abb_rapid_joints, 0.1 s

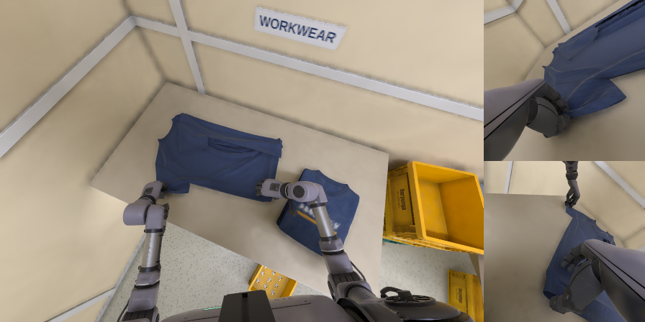R joints -13 14 104 -131 74 112, 330 -135 22, 1 3 -100, 40 92 3, 58, tips 15 10 124, 24 83 126, 5 83 125, -14 83 122, -36 84 109. L joints -17 15 111 7 -55 12, 400 348 16, 3 0 -100, -100 -8 -3, 0, tips 16 -48 120, 22 -61 126, 5 -60 125, -11 -53 122, -30 -54 109. Torso joints 595. Base. Camera 216 -6 802, 36 -4 -93, -11 -99 0
T_ROB_R: MoveAbsJ [-13.1,13.7,103.9,-130.9,73.9,111.5], vmax, fine, tool0;
T_ROB_R: g_MoveTo 57.6;
T_ROB_R: Set_thumb [14.7,10.5,124.5];
T_ROB_R: Set_index [23.8,83.0,125.6];
T_ROB_R: Set_middle [5.0,83.1,125.3];
T_ROB_R: Set_ring [-14.0,83.2,121.6];
T_ROB_R: Set_little [-35.7,83.6,109.4];
T_ROB_L: MoveAbsJ [-16.8,15.1,110.7,6.7,-55.1,12.3], vmax, fine, tool0;
T_ROB_L: g_MoveTo 0.0;
T_ROB_L: Set_thumb [15.5,-47.7,120.4];
T_ROB_L: Set_index [21.7,-61.0,125.8];
T_ROB_L: Set_middle [5.0,-59.6,125.0];
T_ROB_L: Set_ring [-11.3,-53.4,121.8];
T_ROB_L: Set_little [-29.6,-54.3,109.5];
Set_torso [594.9];
Set_base [0.0,0.0,0.0];

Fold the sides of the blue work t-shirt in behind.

T_ROB_R: MoveAbsJ [-13.3,13.4,103.0,-131.1,73.2,110.7], vmax, fine, tool0;
T_ROB_R: Set_thumb [14.9,11.0,124.5];
T_ROB_R: Set_index [23.4,82.5,125.6];
T_ROB_R: Set_middle [5.0,83.3,125.4];
T_ROB_R: Set_ring [-14.0,83.4,121.6];
T_ROB_R: Set_little [-35.4,82.8,109.3];
T_ROB_L: MoveAbsJ [-16.8,15.0,110.4,6.7,-55.2,12.2], vmax, fine, tool0;
T_ROB_L: Set_thumb [20.6,-77.7,101.0];
T_ROB_L: Set_index [19.7,-35.3,114.6];
T_ROB_L: Set_middle [5.0,-47.1,119.5];
T_ROB_L: Set_ring [-11.4,-52.6,122.0];
T_ROB_L: Set_little [-29.8,-54.2,109.5];
